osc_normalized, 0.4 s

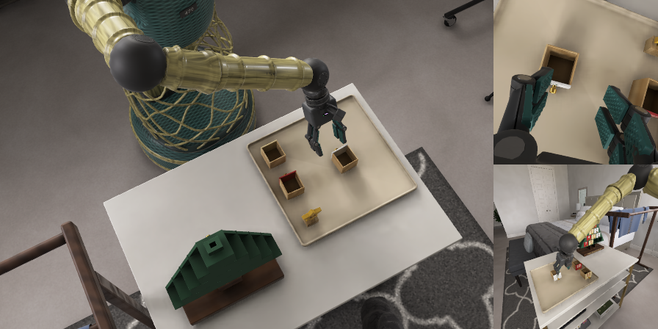R 751 72 99, 44 -7 -90, -16 -99 0, 66. Base. Camera 1206 -472 1491, -36 21 -91, 62 78 -6

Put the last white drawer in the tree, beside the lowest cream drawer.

[-0.002, 0.189, -0.066, 0.000, 0.000, 0.000, -0.18, 0.000, 0.000, 0.000]
